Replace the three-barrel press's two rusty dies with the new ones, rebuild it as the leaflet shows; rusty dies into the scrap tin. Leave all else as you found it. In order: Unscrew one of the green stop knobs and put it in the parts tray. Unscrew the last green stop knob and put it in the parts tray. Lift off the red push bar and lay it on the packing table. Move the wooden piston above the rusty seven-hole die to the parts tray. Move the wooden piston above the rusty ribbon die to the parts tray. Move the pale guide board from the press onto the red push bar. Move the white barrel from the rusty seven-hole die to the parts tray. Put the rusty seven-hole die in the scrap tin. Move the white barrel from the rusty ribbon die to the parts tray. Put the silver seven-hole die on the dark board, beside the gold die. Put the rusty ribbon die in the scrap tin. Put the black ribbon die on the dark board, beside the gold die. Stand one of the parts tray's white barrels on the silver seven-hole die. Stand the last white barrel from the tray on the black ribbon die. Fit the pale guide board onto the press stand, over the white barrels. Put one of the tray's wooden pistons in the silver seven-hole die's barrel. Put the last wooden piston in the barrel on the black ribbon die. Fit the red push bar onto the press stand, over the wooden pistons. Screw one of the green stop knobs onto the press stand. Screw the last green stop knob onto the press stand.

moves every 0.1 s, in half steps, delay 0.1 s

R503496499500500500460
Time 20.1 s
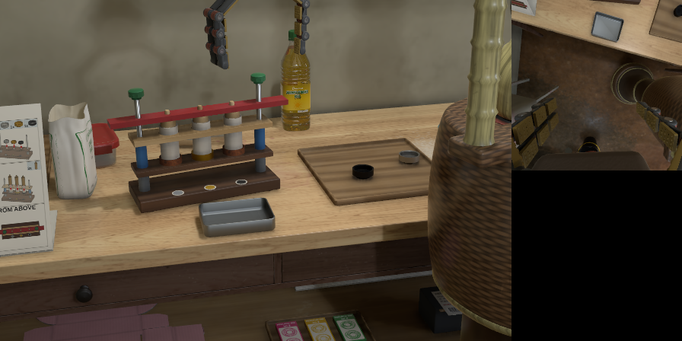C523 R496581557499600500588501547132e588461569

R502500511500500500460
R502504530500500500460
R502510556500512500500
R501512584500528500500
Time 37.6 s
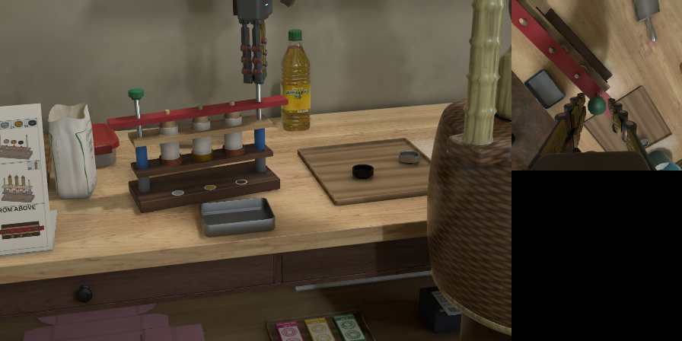C523 R493619676501600500545500589042e560489621

R504496498502622501500
R504496500501620498500
R503496499501620498500
R503498499501622498500
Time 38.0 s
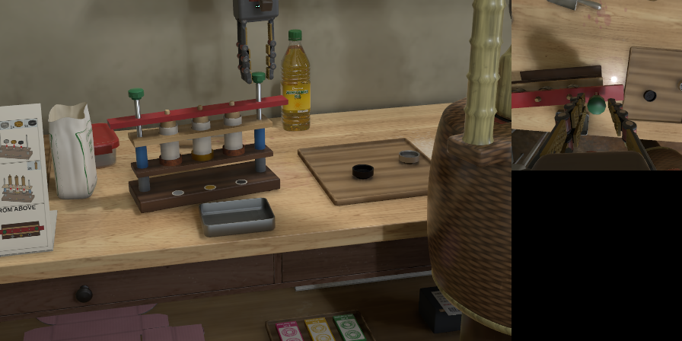C523 R494619676501600500598499522042e560489621

R504496498500622500500
R503496499502622501500
R503496499503622499500
R504496498501620498500
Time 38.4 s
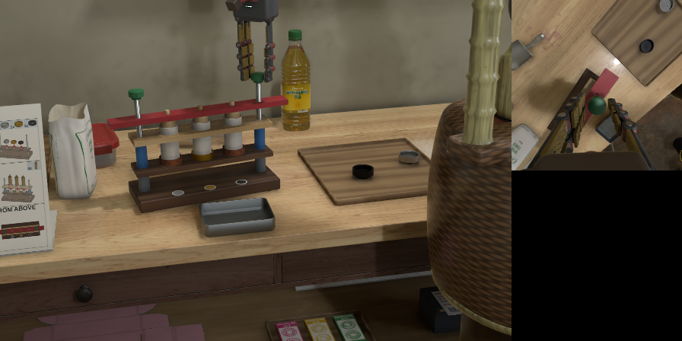C523 R494619676500600500585500447042e560489621

R503496499500620500500
R503496499500620500500
R503496499501616498500
R504496498503602499482
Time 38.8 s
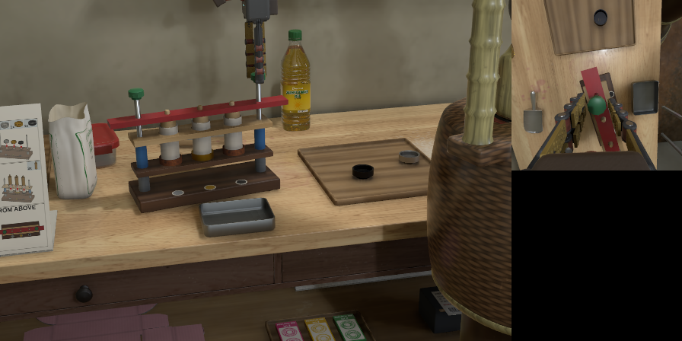C523 R494619676500600499502499400042e560489621

R504496498502564501500
R504496498500524500500
hold
hold
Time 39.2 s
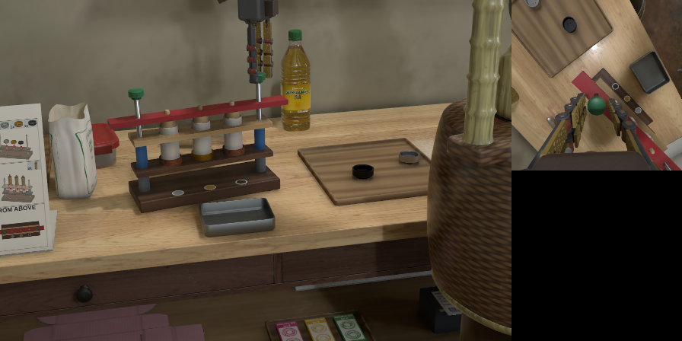C523 R494619676500600500464500407038e560489621

hold
hold
hold
R503496499500494500500
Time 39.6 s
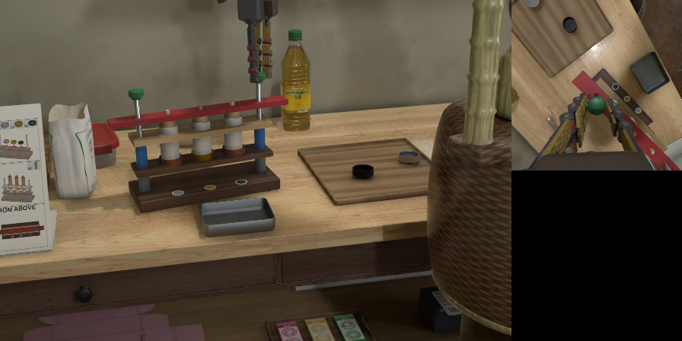C523 R494619676500600500465500406032e560489621

R503496499500458500500
R503496499499416502500
R503496499499390502500
R503496499499382502500
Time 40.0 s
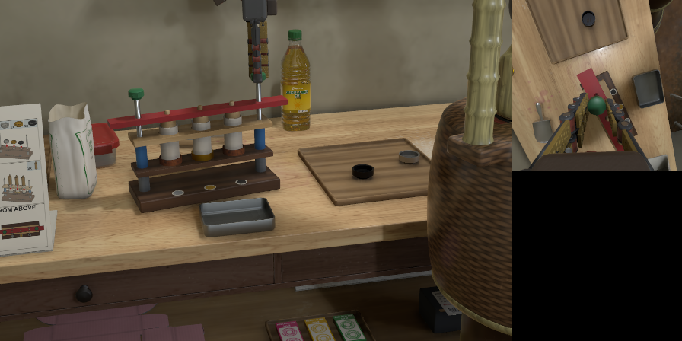C523 R494619676501600500504500400032e560489621

R501496498499380502500
R501496498496380502500
R501496498496378502500
R501496498497378501500
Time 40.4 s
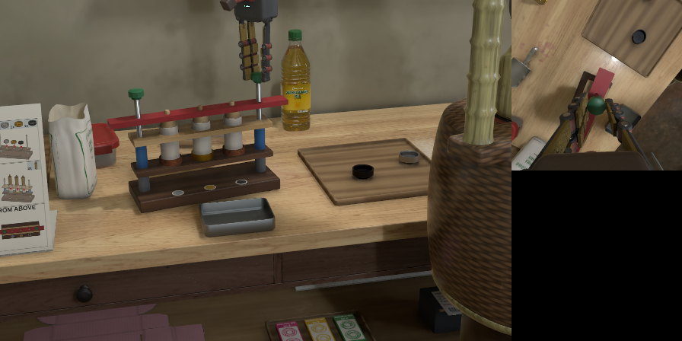C523 R494618676500600500580500439032e560489621

R501496498499378502500
R501496498497378501500
R502496497497378501500
R502496497497380501500
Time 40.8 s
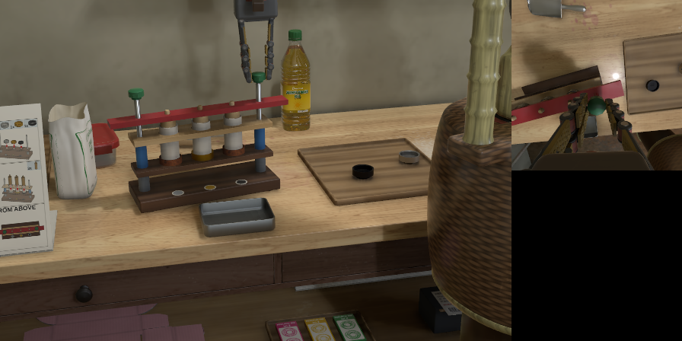C523 R494618676501600500599499513032e560489621

R502496497497380501500
R504496498496378502500
R504496498496378502500
R504496498496378502500
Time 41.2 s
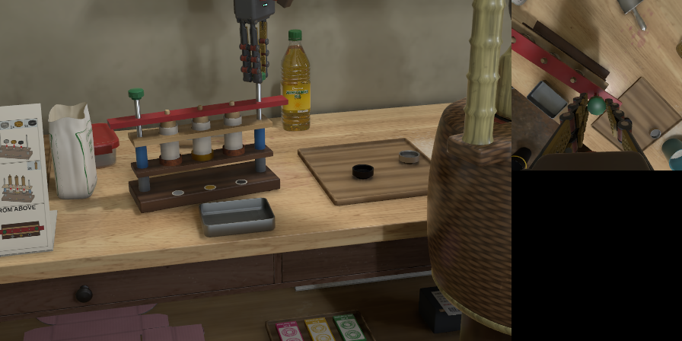C523 R494618676501600501543499590032e560489621

R504496498496378502500
R504496498497378501500
R504496498497380501500
R504496498496380500500
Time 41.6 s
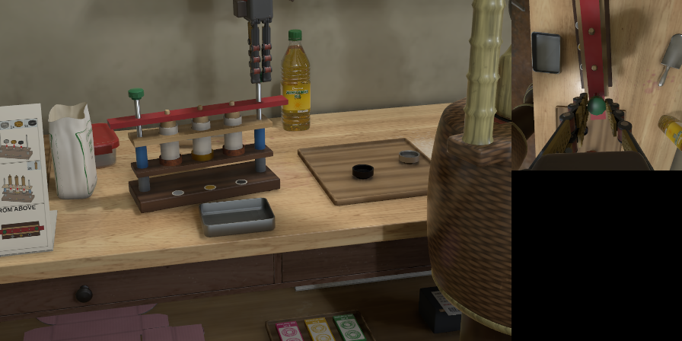C523 R493618676500600501457499590032e561489620

R504496498496378500500
R504496498497378501500
R503496499498378499500
R503496499498380499500
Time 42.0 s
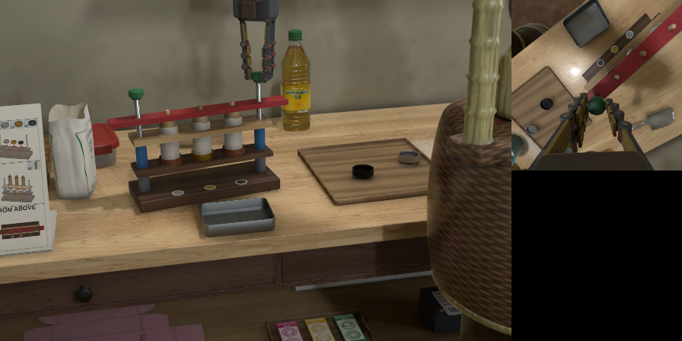C523 R493618676499600500406499535032e561489621

R503496499498384499500
R503496499500396500510
R503496499500436500500
R503496499500476500500
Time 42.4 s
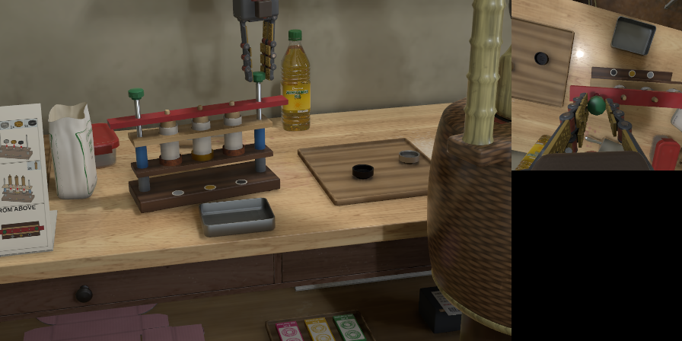C523 R494618676500600500414500449032e561489621

hold
hold
hold
R504496498500504500500
R503496499500528500500
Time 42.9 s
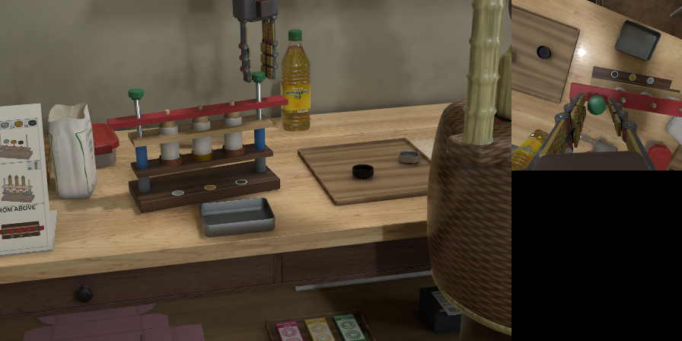C523 R494618676500600500416500445042e560489621

R503498499500560500500
R503498499500590500500
R504496498501608498500
R503496499501616498500
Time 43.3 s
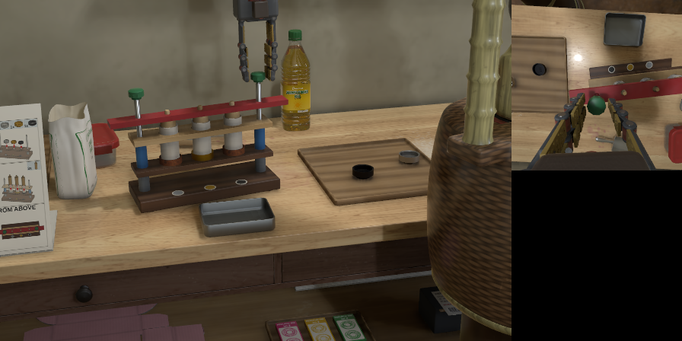C523 R493618676500600500404500472042e560489621

R503496499501620498500
R503496499501620498500
R503496499503620499500
R504496498503620499500
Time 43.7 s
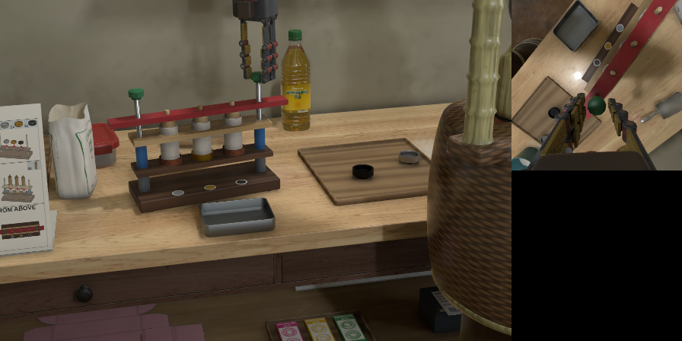C523 R494618676501600499416501554042e560489621

R504496498500620500500
R503496499500618500500
R504496500501618498500
R503496499501620498500
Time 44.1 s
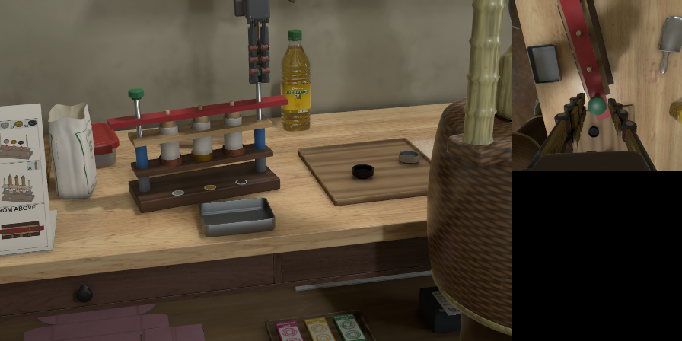C523 R493618676500600500497500600042e560489621

R503496499501616498500
R504496498500600500500
R504496498502578501482
R504496498500544500500
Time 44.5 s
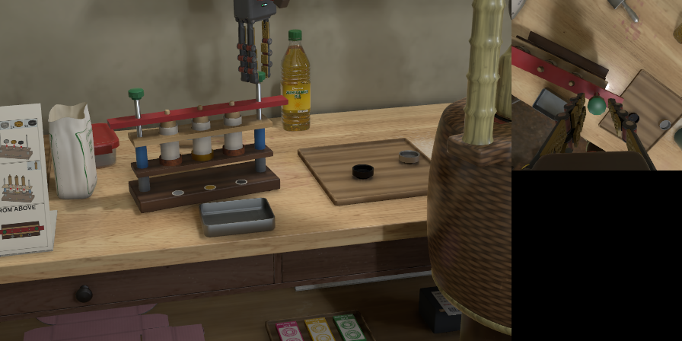C523 R494618676501600500565500576042e560489621

R503496499500516500500
hold
hold
hold
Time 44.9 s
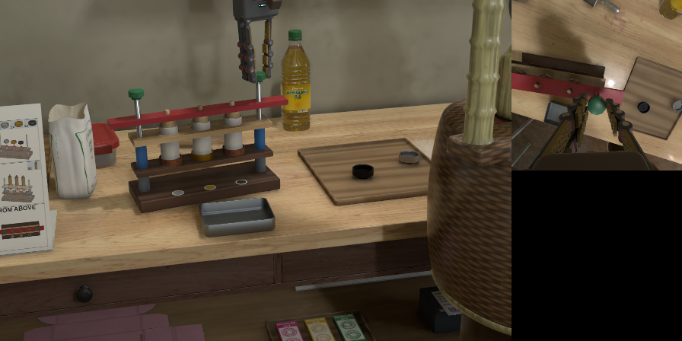C523 R494618676500600500584500554033e561489621

hold
hold
hold
hold
R503498499500454500500
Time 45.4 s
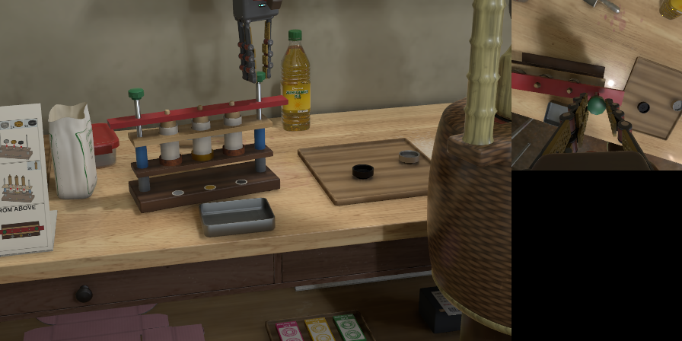C523 R494618676500600500584500555032e560489621

R503496499499408502500
R503496499499386502500
R501496498499382502500
R501496498499380502500
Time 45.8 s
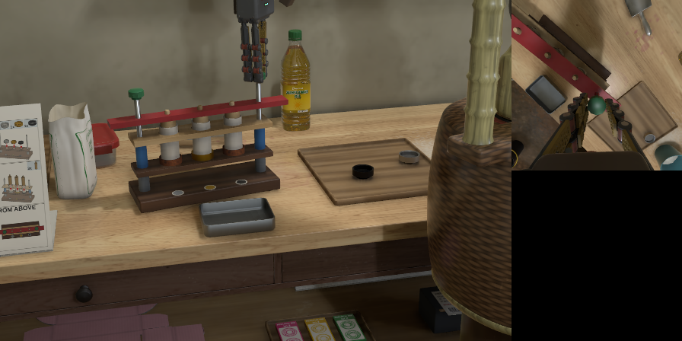C523 R494618676501600500544500590032e560489621

R501496498497378501500
R503496499497378501500
R504496498496378502500
R504496498496380502500
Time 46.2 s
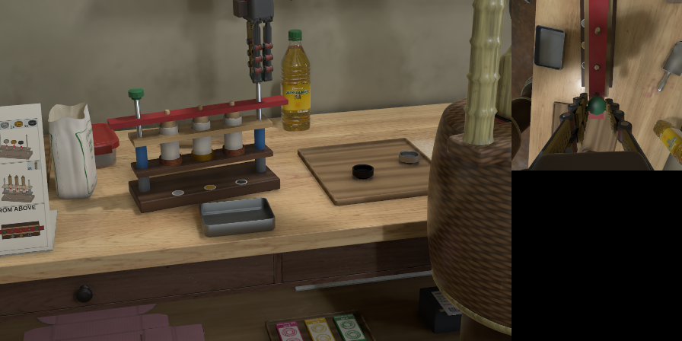C523 R494618676501600501449500586032e560489621

R504496498497380501500
R504496498498378499500
R504496498497378501500
R504496498497382501500
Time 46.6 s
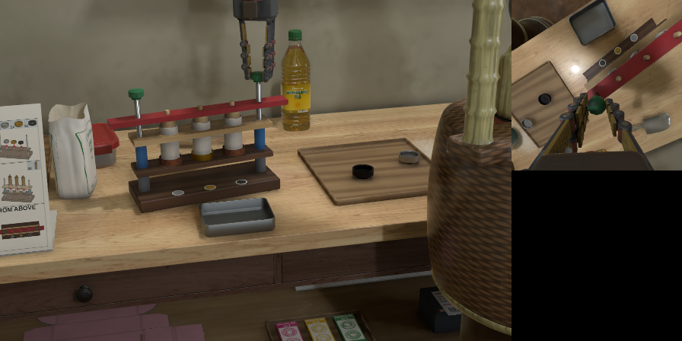C523 R494618676500600500401500515032e561489621

R503496499499394502500
R503494499500434500500
R504490498500474500500
hold
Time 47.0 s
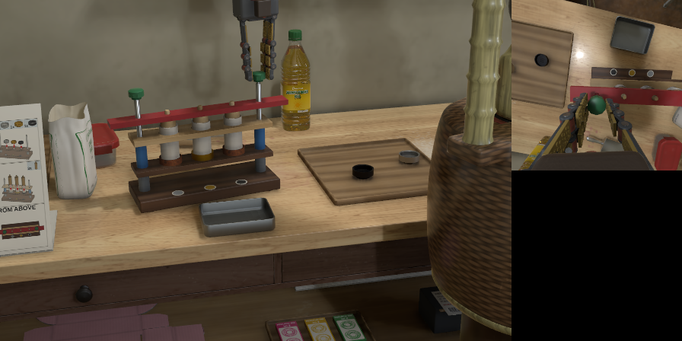C523 R494618676500600500410500457032e560489621

hold
hold
R503484499
R506472502500504500500
R525460506500514500500
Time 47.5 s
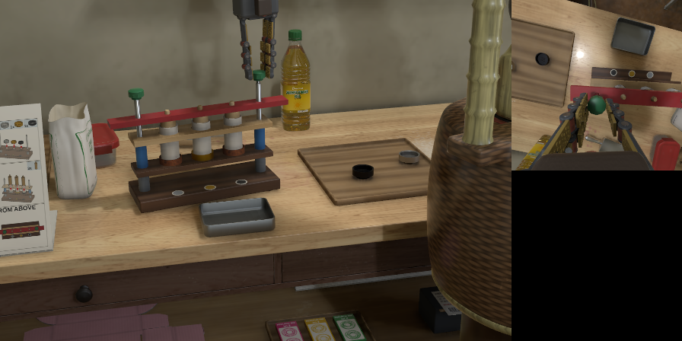C523 R494617676500600500411500455032e561488620

R546462513500528500500
R564484519500556500500
R570512523501584498500
R572546524501600498500
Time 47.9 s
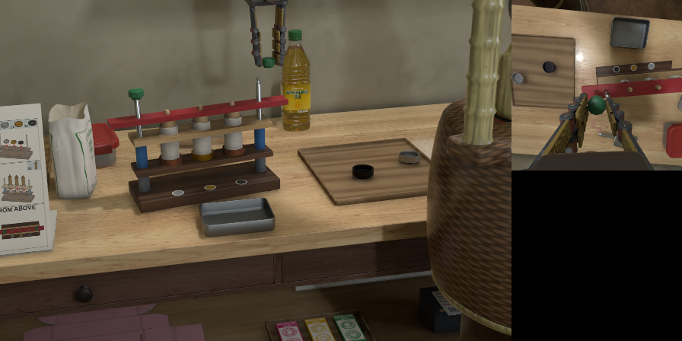C523 R499611678500600500405500469032e567484620

R569566522501606498500
R562578518501610498500
R552574514501610498500
R545566512501610498500
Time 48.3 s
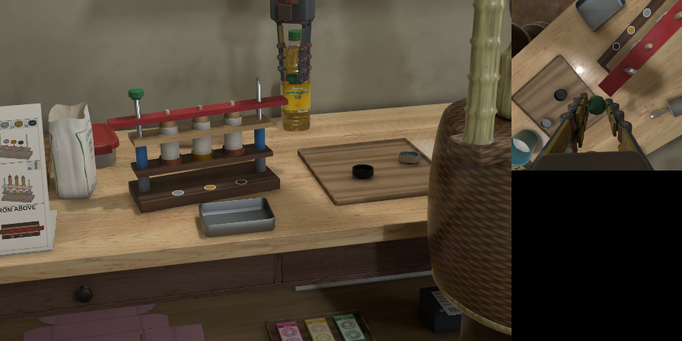C523 R514622683500600499409500541032e570487625

R539560510504610498500
R534556510504610498500
R532556509503610499500
R534558510500610500500
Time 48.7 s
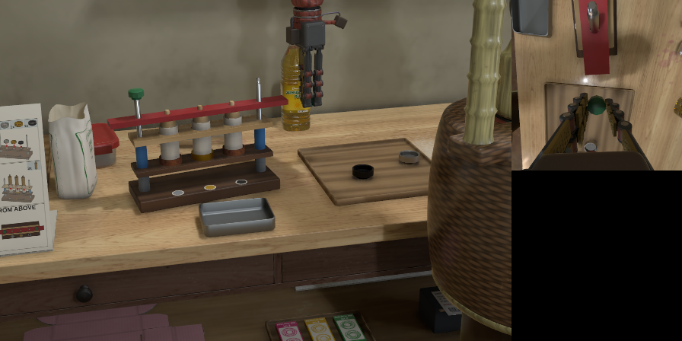C523 R523638687501600500476500597032e570493631

R539566510500610500500
R537570512501610498500
R537576512503606499500
R536584511503588499500
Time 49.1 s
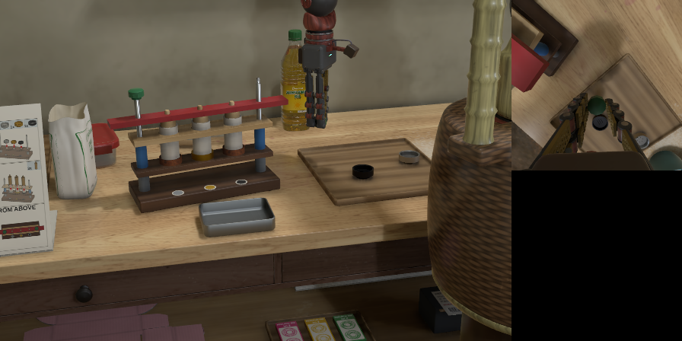C523 R530652689500600499553501585032e570501638

R533586507503566499500
R523570505500536500500
R512548500500514500500
R504522500502502501500
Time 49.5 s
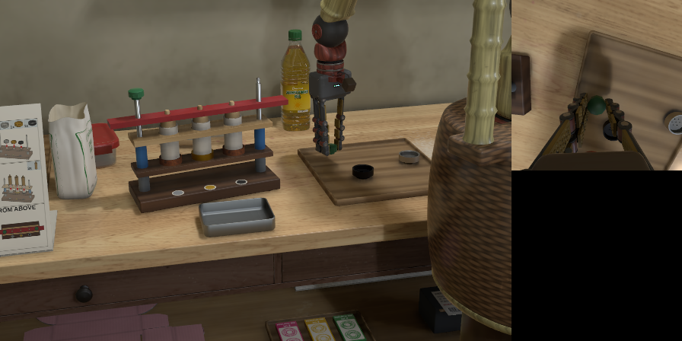C523 R536670691500600499587500549032e568512645

hold
hold
hold
R502510501
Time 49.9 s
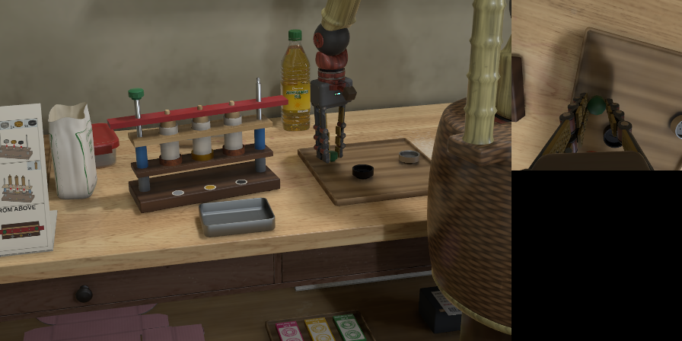C523 R537673691500600500588500548032e568514646

R501522503
R502526501
R503520499502500501516
R504510498
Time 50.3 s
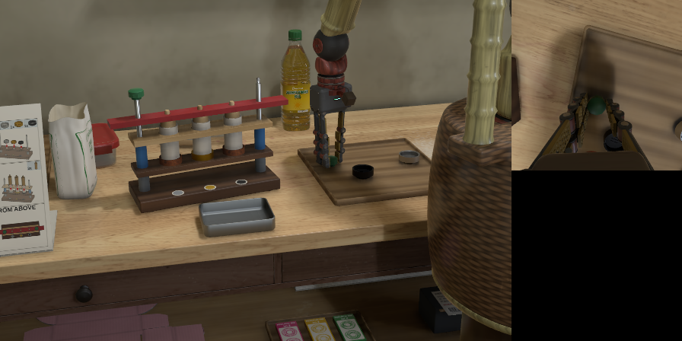C523 R536678692500600499587500548032e567518648

hold
hold
hold
hold
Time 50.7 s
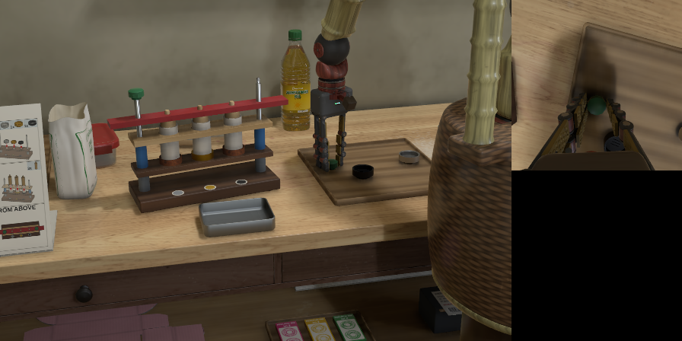C523 R537679692500600500587500548038e567519648

hold
hold
hold
hold
R501478498
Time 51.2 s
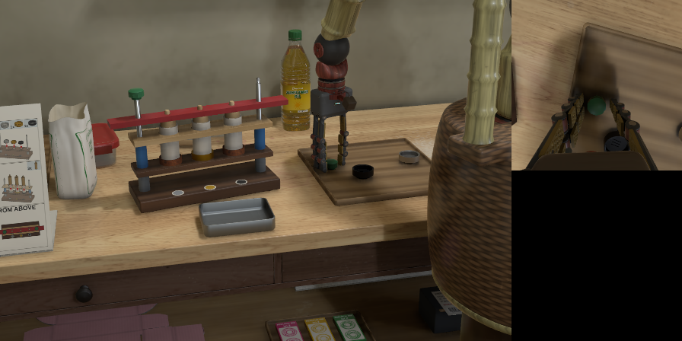C523 R537679692500600500587500548048e567519648

R499458502500500500503
R484432511500504500503
R469420518500508500503
R446412530500520500503
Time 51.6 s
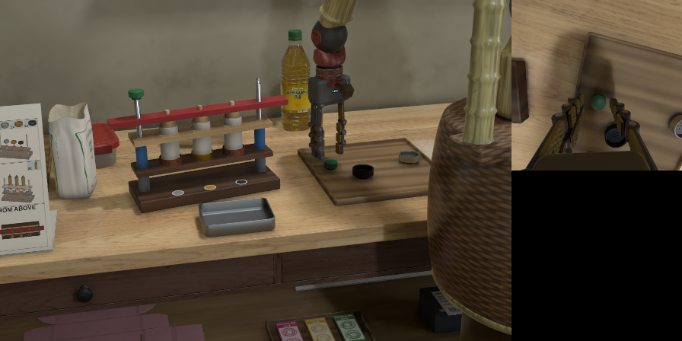C523 R535672692500600500588500547048e568514646

R433418531498532499500
R421424528500542500500
R416430520500548500500
R414432509500552500500
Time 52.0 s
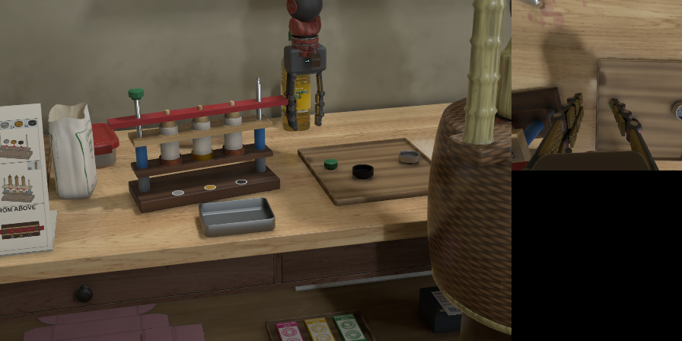C523 R519653699500600500597500524051e565508642

R411434498500554500500
R410438488500552500500
R409440480500550500500
R408444473500550500500
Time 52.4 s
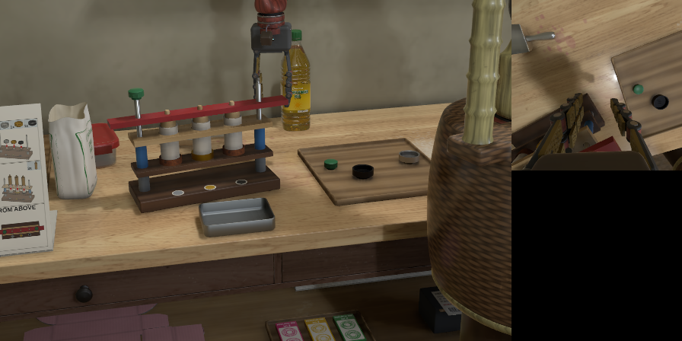C523 R500640698501600500599499485051e558506638

R409446468502552501500
R412446463501558503500
R414448457501564503500
R416450449502574501500
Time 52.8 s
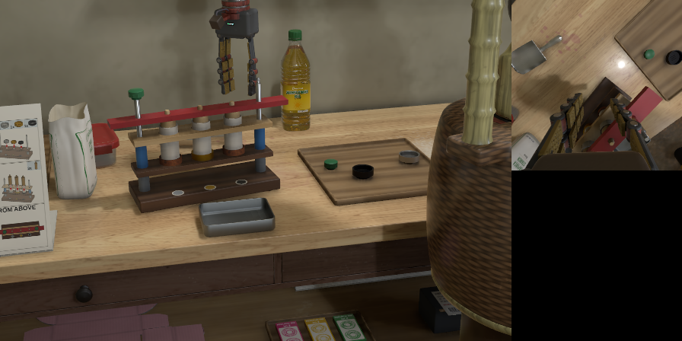C523 R480630691500600500585500447051e550506632

R420458440500580500500
R420462435500566500500
R420462432499546502500
R420464432499528502500
